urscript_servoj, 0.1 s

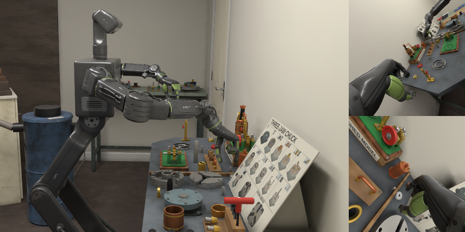R joints 74 57 -84 96 49 -59 34, 569 -317 76, 3 -22 -97, 98 18 -1, 29, tips 15 16 124, 15 77 125, 6 43 75, -10 41 66, -21 39 60. L joints 96 106 -98 121 133 -42 -54, 366 333 206, 27 -31 -91, -61 68 -41, 35, tips 15 -13 125, 15 -81 126, 6 -43 74, -10 -40 66, -21 -39 60. Torso joints 449. Base. Camera 305 -1729 546, 3 98 -21, 100 -3 3
servoj([1.2864, 0.9941, -1.4576, 1.6725, 0.8612, -1.0236, 0.6014]) # right
rq_move(178) # right
set_thumb([0.015, 0.016, 0.124]) # right
set_index([0.015, 0.077, 0.125]) # right
set_middle([0.006, 0.043, 0.075]) # right
set_ring([-0.010, 0.041, 0.066]) # right
set_little([-0.021, 0.039, 0.060]) # right
servoj([1.6726, 1.8559, -1.7051, 2.1143, 2.3226, -0.7341, -0.9494]) # left
rq_move(163) # left
set_thumb([0.015, -0.013, 0.125]) # left
set_index([0.015, -0.081, 0.126]) # left
set_middle([0.006, -0.043, 0.074]) # left
set_ring([-0.010, -0.040, 0.066]) # left
set_little([-0.021, -0.039, 0.060]) # left
set_torso([0.449])
set_base([0.000, 0.000, 0.0000])

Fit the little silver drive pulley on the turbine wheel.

servoj([1.2576, 0.9062, -1.4579, 1.5616, 0.7486, -1.0807, 0.7494]) # right
rq_move(179) # right
set_index([0.015, 0.078, 0.125]) # right
servoj([1.6729, 1.8574, -1.7052, 2.1155, 2.3236, -0.7346, -0.9502]) # left
rq_move(164) # left
set_base([0.000, 0.000, 0.0001])
